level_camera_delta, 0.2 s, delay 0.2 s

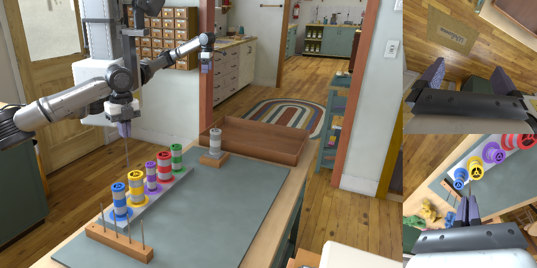R -241 386 894, 0 100 0, 80 0 60, 3. L 34 378 1817, 0 100 0, -21 0 -98, 94. Base. Camera 1513, 0 40 92, 100 0 0

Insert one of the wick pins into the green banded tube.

R558495587501500500497 L500500500
